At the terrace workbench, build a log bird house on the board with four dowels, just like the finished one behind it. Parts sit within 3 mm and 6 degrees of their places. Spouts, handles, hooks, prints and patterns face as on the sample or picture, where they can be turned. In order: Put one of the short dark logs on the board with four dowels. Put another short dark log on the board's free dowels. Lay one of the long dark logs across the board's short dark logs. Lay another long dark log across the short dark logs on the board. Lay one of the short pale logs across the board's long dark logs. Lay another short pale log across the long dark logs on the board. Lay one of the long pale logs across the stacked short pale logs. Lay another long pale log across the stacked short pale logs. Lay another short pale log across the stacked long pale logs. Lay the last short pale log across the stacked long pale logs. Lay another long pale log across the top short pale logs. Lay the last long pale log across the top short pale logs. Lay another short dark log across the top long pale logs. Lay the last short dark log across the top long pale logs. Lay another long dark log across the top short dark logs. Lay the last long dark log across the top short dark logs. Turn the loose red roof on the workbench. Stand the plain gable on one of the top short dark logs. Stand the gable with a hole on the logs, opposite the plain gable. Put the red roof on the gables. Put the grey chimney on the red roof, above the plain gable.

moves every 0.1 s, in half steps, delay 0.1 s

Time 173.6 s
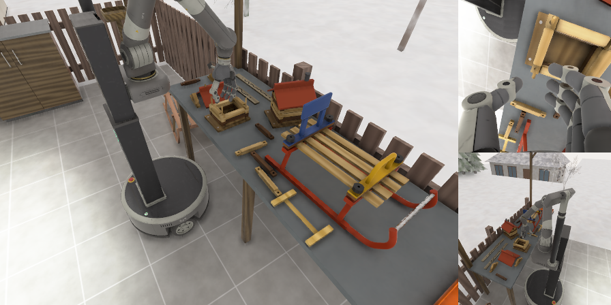C544 R491672525492599491567512573042t500466676i530532678m500532678r470532678e435533500

R537500453502466498500
R539500453502466498500
R539502453502464498500
R537506453503464496500e503522462
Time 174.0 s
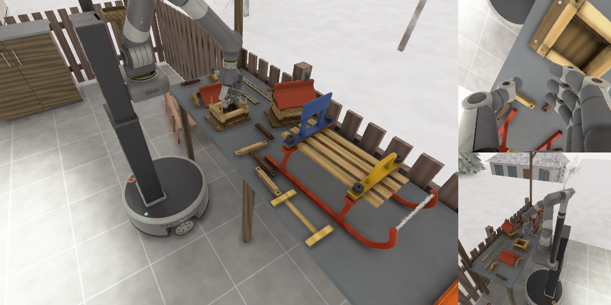C544 R499671515495600492545510589042t500466676i530532678m500532678r470532678e435536493

R537512453503466496500e506526458
R537520453502466498500
R537526455502464498500
R537528455502464498500
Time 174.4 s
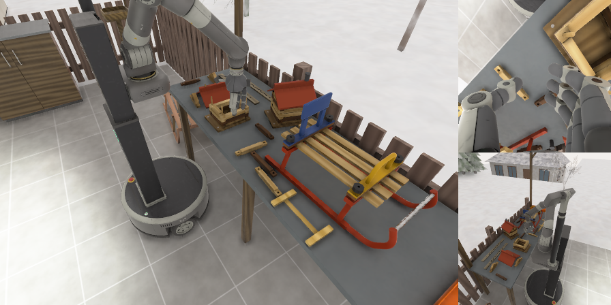C544 R508675504498600493519507598042t500466676i530532678m500532678r470532678e437542485

R537530453504466499500
R539530453504466499500
R539530453502466498500
R537530453502464500500e515548464
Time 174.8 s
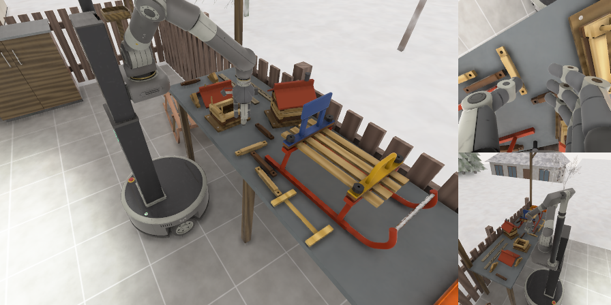C544 R516682494500600496492504600042t500466676i530532678m500532678r470532678e441550476

R537530455502464500500e515550464
R536528457502468498500
R532526460502470500500
R527522467502476500500
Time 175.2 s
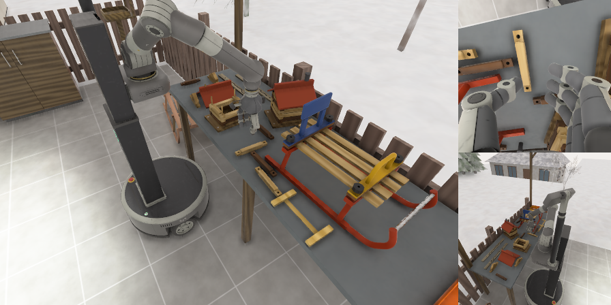C544 R524688484500600499467501594042t500466676i530532678m500532678r470532678e444561469

R522516475502482500500
R512510484500486500500
R507506491498492498500
hold
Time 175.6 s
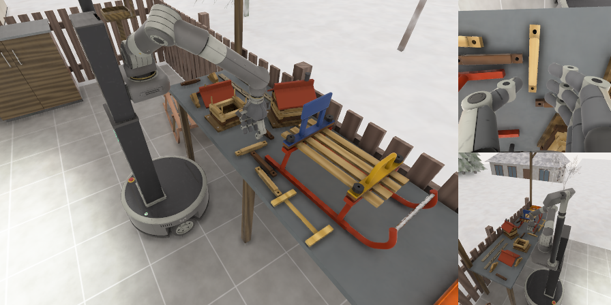C544 R528691479500600500455500589042t500466676i530532678m500532678r470532678e447567466

R502500498500500500500
hold
hold
R500510502t500504500i500496500m500496500r500496500
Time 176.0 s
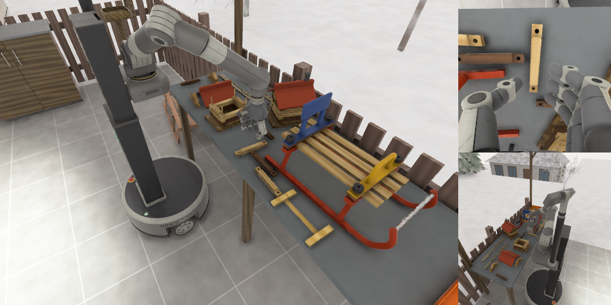C544 R529692479500600500454500589042t500466676i530532678m500532678r470532678e447568466

R500524500t500506498i500496499m500497499r500496499
R500548498t500503500i500497500m500497500r500497500
R500566498t500507498i500496499m500496499r500496499e518544486
R500572500t500514496i500492498m500492498r500492498
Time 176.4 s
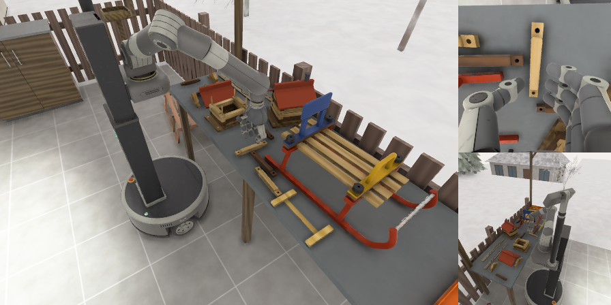C544 R529699478500600500454500589035t500470675i530528678m500529678r470528678e449571465

R500566500t500502500i500498500m500499500r500499500
R500546500t500496502i500502501m500502501r500502501
R498526500
R498512500
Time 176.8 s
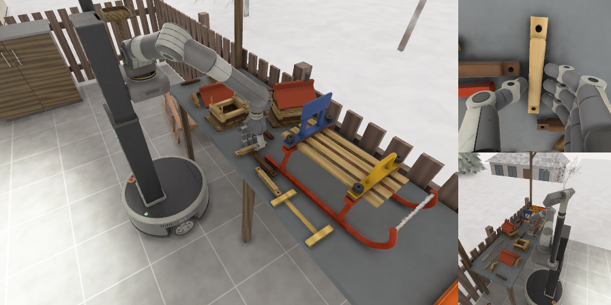C544 R529712478500600500454500589029t500474675i530526678m500526678r470526678e453580463

hold
hold
Rt500499500
Rt500504500i500495500m500496500r500496500
Rt500505500i500490500m500489500r500489500
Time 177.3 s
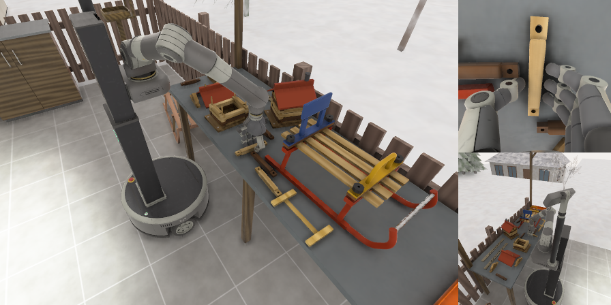C544 R529713478500600500454500589033t500471676i530527678m500527678r470527678e454581463

Rt500505500i500495500r500494500
Rt500505500i500494500m500495500r500495500
Rt500501500i500499500r500499500
Rt500510496i500494498m500495498r500494498
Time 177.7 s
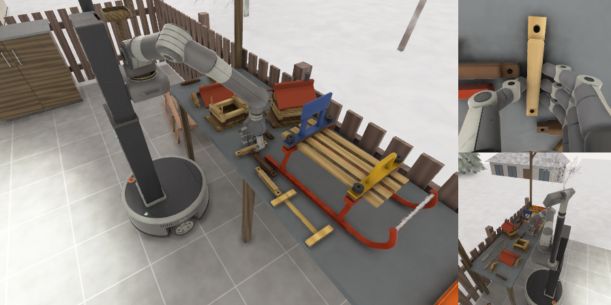C544 R529713478500600500454500589021t500475676i530520678m500519678r470520678e454581463

Rt500520492i500490496m500489496r500489496
Rt500527487i500486494m500485494r500485494
Rt500525489r500486495
Rt500525489i500485495
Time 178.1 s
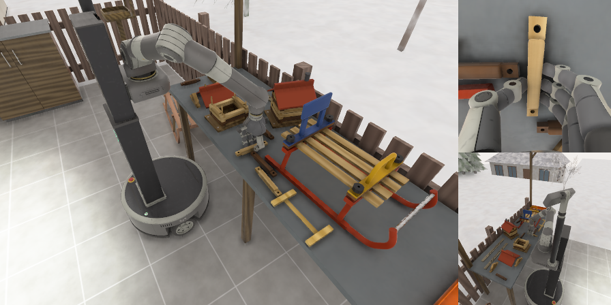C544 R529713478500600500454500589018t500478675i530519678m500519678r470519678e454581463

Rm500485495
hold
hold
R500490502
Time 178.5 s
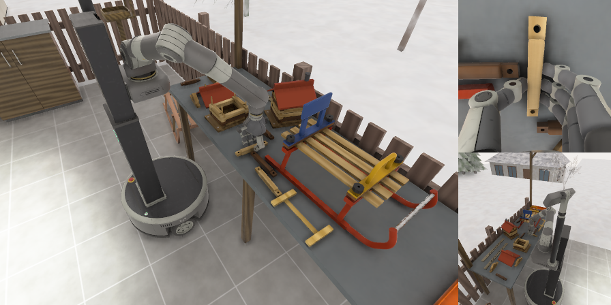C544 R529713478500600500454500589017t500478675i530518678m500518678r470519678e454581463

R500476502
R497458506
R494442513
R485434534e477452509
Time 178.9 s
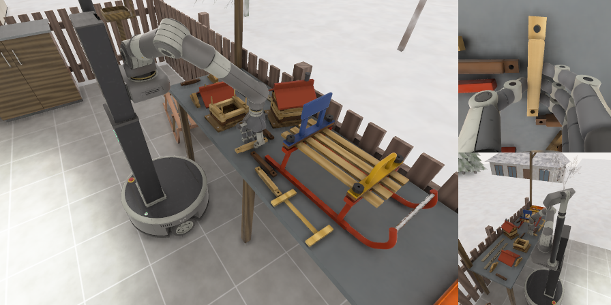C544 R528706479500600500454500589017t500478675i530518678m500518678r470519678e452577464

R476434557502498500500
R470440570
R467444576
R465446580502498502500
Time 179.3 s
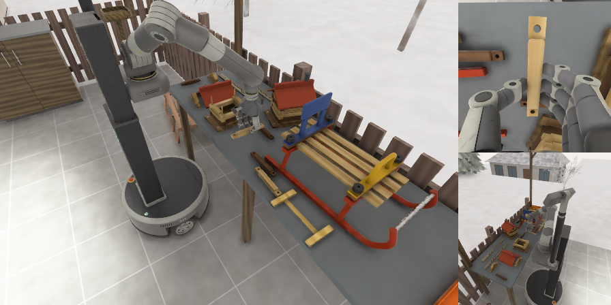C544 R523692492501600500453500589017t500478675i530518678m500518678r470519678e447565468

R465446580e482454528
R465448580502498502500e480458525
R465448580e482458528
R467448580502498500500
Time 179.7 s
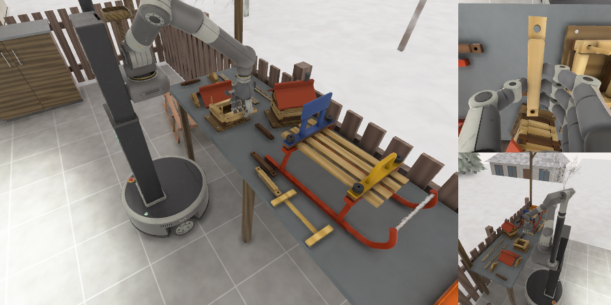C544 R515680510500600501452500588017t500478675i530518678m500518678r470519678e443554474

R464452582
R462464586502498502500
R461476589504498503500
R463488592504498503500e506488527
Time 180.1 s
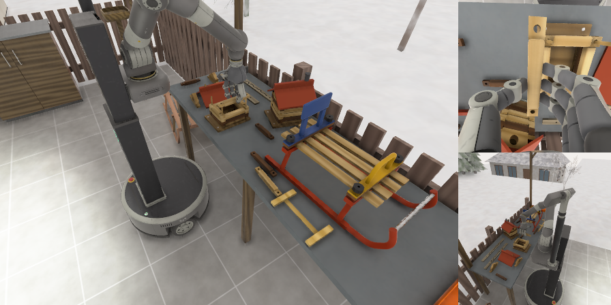C544 R507671528500600501451499587017t500478675i530518678m500518678r470519678e440545483

R461496591e514492528
R461500591502498500500e518492533
R461500587502496500500
R467500574
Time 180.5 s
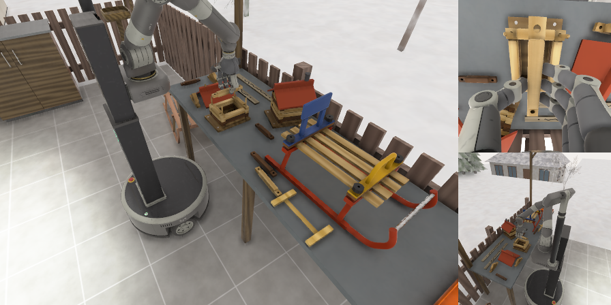C544 R498670548500600502450498586017t500478675i530518678m500518678r470519678e442542490

R474502557
R483502538
R491502523
R496500512
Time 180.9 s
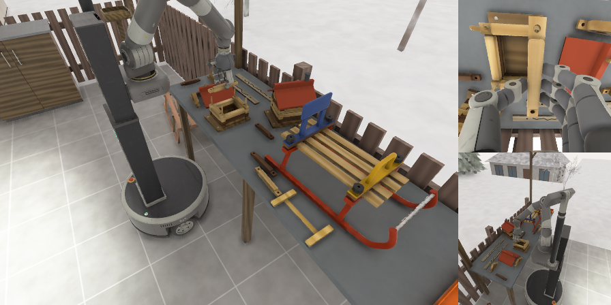C544 R493671560499600502449498586017t500478675i530518678m500518678r470519678e445540497

hold
hold
R500500498502500500500
hold
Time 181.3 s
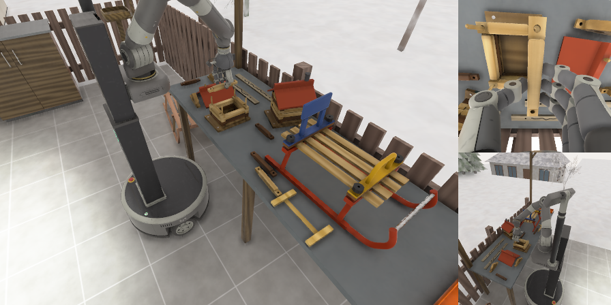C544 R493671561499600503449497586017t500478675i530518678m500518678r470519678e446540497

hold
R498510500
R498522500500498502500
R500534500
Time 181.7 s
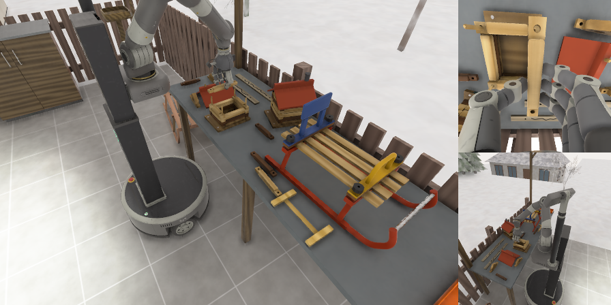C544 R492672561499600504449496586017t500478675i530518678m500518678r470519678e446541497

R500540500
R500544500t500524490i500485494m500484494r500486495e530522502
R498544500e530524504
R497550504e533526509
